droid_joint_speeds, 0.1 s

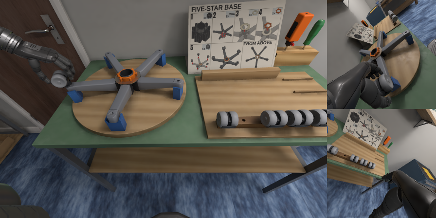R joints 126 88 -61 127 -79 104 -140, 327 -360 255, 1 0 -100, 100 0 1, 96, tips 15 -12 123, 21 106 124, 4 106 125, -13 107 122, -28 104 102. L joints 108 85 -76 64 116 -96 -67, 419 584 139, 2 1 -100, -60 80 0, 67, tips 15 -6 124, 21 -88 125, 4 -88 125, -13 -87 122, -27 -90 109. Torso joints 174. Base. Head 22 39. Camera 158 33 433, 60 29 -74, 37 -93 -6

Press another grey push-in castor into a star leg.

[0.00, 0.00, 0.00, 0.00, 0.00, 0.00, 0.00, 0.00, 0.000, 0.000, 0.000, 0.000, 0.000, 0.000, 0.000, 0.000, 0.000, 0.000, 0.000, 0.000, 0.000, 0.000, 0.000, 0.16, -0.11, 0.12, -0.13, -0.12, -0.23, 0.09, 0.31, 0.000, 0.000, 0.000, 0.000, 0.000, 0.000, 0.000, 0.000, 0.000, 0.000, 0.000, 0.000, 0.000, 0.000, 0.000, 0.000, 0.000, 0.000, 0.00, 0.00, 0.00]
